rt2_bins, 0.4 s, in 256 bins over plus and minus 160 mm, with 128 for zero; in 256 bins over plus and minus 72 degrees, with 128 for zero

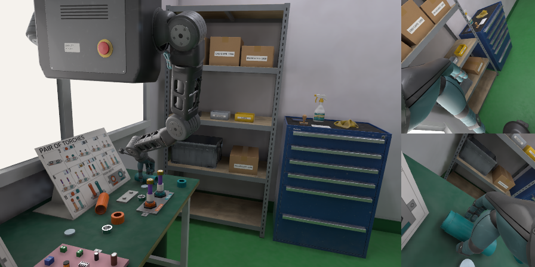R 420 75 27, 0 0 -100, 100 -8 0, 57, tips 15 11 125, 24 83 126, 7 83 125, -10 40 66. L 681 99 589, 0 1 -100, -82 58 0, 96, tips 15 12 123, 21 -106 124, 4 -106 125, -13 -107 122. Base. Camera -742 -505 563, 94 24 -22, 26 -97 4

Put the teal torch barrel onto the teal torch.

0 128 128 128 128 128 128 127 128 131 128 128 124 128 128 124 128 128 128 128 128 128 128 128 128 128 0 128 128 128 128 128 128 128 128 128 128 128 128 128 128 128
